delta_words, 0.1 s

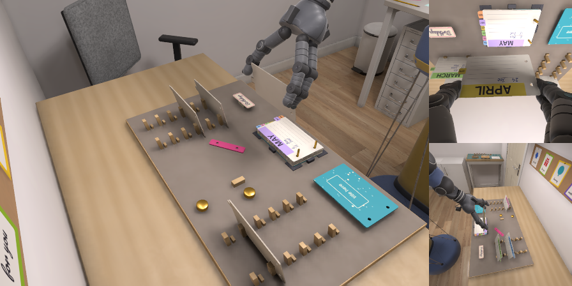R 110 375 617, -48 82 -31, 45 -7 -89, 145, tips 0 -86 176, 15 75 178, -15 88 178. Base. Camera 571, -2 67 75, 100 3 0

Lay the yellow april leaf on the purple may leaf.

R right 52 down 22 near 2 tipaway 1 tipright 2 close 15t500506502i500492501m500500500 B500500500
